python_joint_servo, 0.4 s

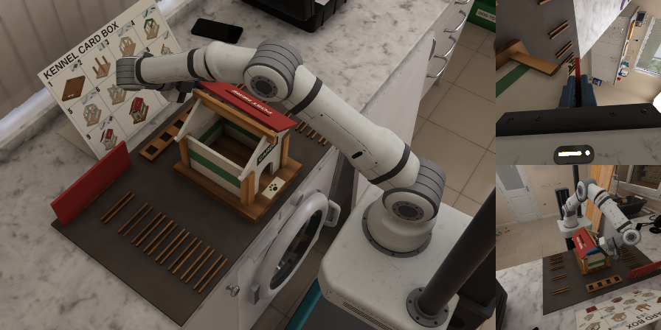R joints -10 51 67 -43 104 33, 636 -49 233, -42 -75 -52, -7 -54 84, 8. Torso joints 607. Base. Camera 25 716 1213, 32 -49 -81, -84 -54 0
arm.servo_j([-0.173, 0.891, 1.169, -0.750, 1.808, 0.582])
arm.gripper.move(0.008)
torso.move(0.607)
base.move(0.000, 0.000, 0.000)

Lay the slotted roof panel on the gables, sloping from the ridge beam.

arm.servo_j([-0.179, 0.897, 1.182, -0.746, 1.804, 0.593])
arm.gripper.move(0.000)
base.move(0.000, 0.000, 0.001)
